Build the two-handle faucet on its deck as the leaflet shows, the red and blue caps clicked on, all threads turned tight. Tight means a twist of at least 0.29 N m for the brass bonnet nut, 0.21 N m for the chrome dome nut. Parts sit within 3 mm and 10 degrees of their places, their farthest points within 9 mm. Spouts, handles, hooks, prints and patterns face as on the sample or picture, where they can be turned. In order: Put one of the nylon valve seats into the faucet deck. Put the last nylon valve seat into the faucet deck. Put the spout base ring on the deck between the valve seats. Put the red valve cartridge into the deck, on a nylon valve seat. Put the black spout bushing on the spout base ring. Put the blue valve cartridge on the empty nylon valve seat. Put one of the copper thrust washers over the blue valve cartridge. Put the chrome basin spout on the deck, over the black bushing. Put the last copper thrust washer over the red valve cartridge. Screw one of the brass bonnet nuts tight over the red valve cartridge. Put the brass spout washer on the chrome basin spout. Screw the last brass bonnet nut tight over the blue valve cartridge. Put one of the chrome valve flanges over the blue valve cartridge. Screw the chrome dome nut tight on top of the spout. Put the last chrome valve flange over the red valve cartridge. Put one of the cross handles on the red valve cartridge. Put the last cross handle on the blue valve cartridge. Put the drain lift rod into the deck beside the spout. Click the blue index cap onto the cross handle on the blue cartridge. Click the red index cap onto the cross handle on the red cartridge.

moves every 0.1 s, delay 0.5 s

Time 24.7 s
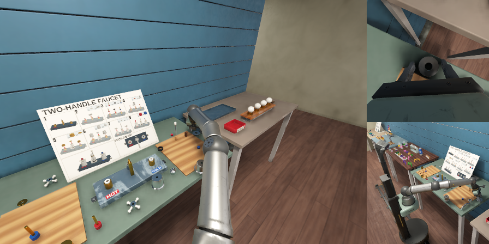C529 R525647471515591539593500464069e532592359

R500500500500500500460
R500500500500500500490
R500500500500500500490
R500500500500500500490
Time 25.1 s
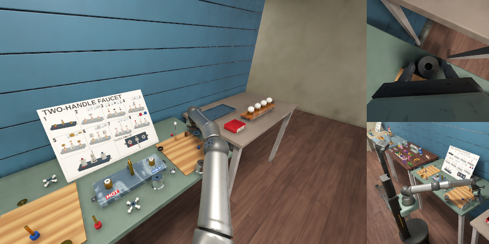C529 R525648471515591539593500464063e532593359

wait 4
R500491500
R500481500
R500466500
R499455499
R496448495500499500500
R492449491499497500500
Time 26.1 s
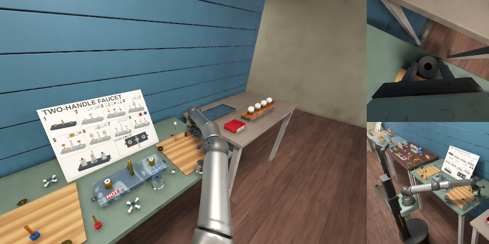C529 R525647471515591539593500464055e532592359

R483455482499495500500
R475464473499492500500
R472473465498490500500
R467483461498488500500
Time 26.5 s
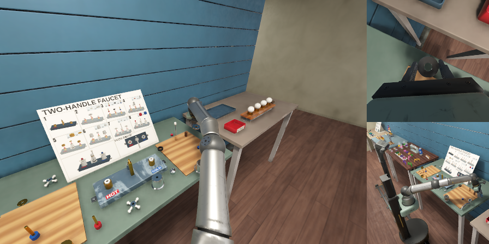C529 R524628470515591540594500465055e527588358

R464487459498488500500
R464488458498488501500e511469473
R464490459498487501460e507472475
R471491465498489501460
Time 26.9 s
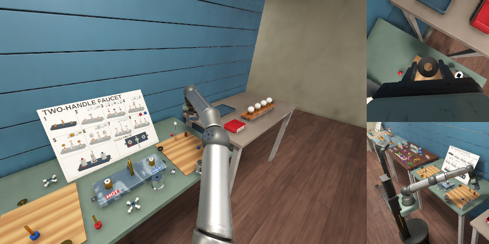C529 R514612460511591539597499476056e531573350

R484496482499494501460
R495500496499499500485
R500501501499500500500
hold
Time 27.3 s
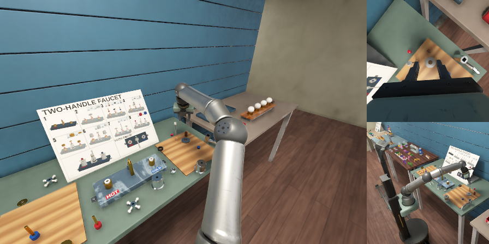C529 R499606442503592539600499494045e537559338

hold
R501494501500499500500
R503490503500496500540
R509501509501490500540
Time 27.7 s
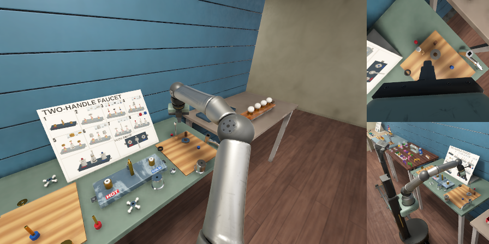C529 R495605437501593538600499499000e537557336

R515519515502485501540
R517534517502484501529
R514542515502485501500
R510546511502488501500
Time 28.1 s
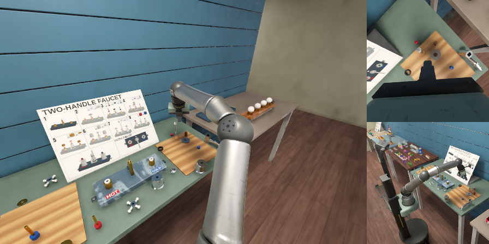C529 R495603438500593538600499502010e537557336

R508546507502492500500
R504543504501496500500
R501539502501498500500
R501529500
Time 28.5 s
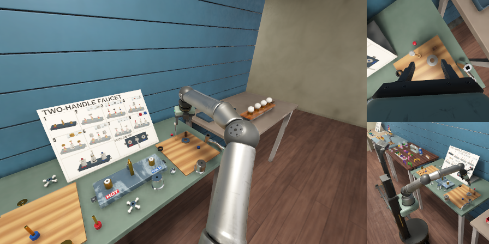C529 R502616444490592539597500525068e546566340

R500517500
R500508500
hold
hold
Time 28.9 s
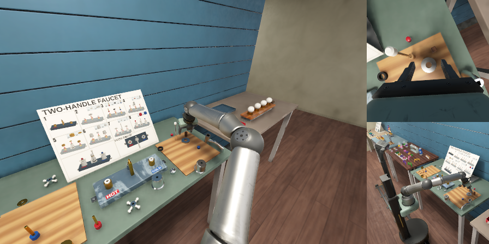C529 R504633447487591540595500532068e551572342

hold
R500503500
R500508500
R499512500
